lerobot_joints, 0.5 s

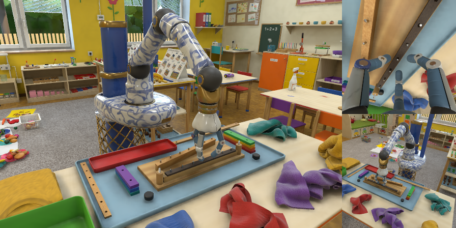R joints 11 46 -2 81 1 53 -3, 597 -114 74, 0 -1 -100, 99 -16 0, 42, tips 0 -29 147, 25 15 146, -25 14 146. Torso joints 464. Base. Camera 1041 -669 466, -70 63 -34, 67 74 1
{"j1.pos": 10.8, "j2.pos": 45.5, "j3.pos": -1.6, "j4.pos": 81.0, "j5.pos": 1.0, "j6.pos": 53.2, "j7.pos": -3.2, "grip.pos": 29, "thumb_x.pos": 0.0, "thumb_y.pos": -29.1, "thumb_z.pos": 146.6, "index_x.pos": 24.8, "index_y.pos": 14.7, "index_z.pos": 146.4, "middle_x.pos": -24.9, "middle_y.pos": 14.0, "middle_z.pos": 146.1, "t1.pos": 463.6, "forward.pos": 0.0, "left.pos": 0.0, "turn_left.pos": 0.0}

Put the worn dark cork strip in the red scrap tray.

{"j1.pos": 10.9, "j2.pos": 45.9, "j3.pos": -1.5, "j4.pos": 81.3, "j5.pos": 1.0, "j6.pos": 52.4, "j7.pos": -3.4, "grip.pos": 29, "thumb_x.pos": 0.0, "thumb_y.pos": -28.9, "thumb_z.pos": 146.6, "index_x.pos": 24.4, "index_y.pos": 14.6, "index_z.pos": 146.3, "middle_x.pos": -24.4, "middle_y.pos": 14.1, "middle_z.pos": 146.1, "t1.pos": 463.6, "forward.pos": -0.1, "left.pos": -0.1, "turn_left.pos": 0.0}
